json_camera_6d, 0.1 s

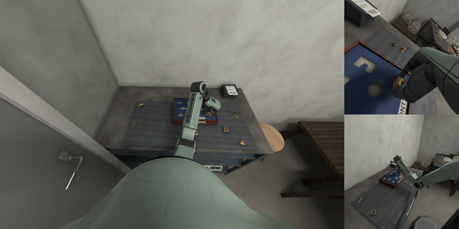R 272 -17 839, -1 61 79, 100 7 -5, 17, tips 20 31 148, 20 81 150, 8 54 76, -13 51 67. Base. Camera 1544, 0 -60 -80
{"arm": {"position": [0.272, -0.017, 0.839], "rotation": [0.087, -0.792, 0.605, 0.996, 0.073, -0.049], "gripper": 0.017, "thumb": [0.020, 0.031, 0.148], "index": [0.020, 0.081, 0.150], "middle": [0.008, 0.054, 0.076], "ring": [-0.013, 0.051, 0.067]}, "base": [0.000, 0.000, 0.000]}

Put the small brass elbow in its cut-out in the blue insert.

{"arm": {"position": [0.271, -0.016, 0.841], "rotation": [0.079, -0.782, 0.618, 0.997, 0.060, -0.052], "gripper": 0.002, "thumb": [0.021, 0.043, 0.146], "index": [0.022, 0.069, 0.147], "middle": [0.008, 0.054, 0.076], "ring": [-0.013, 0.051, 0.068]}, "base": [0.000, 0.000, 0.001]}
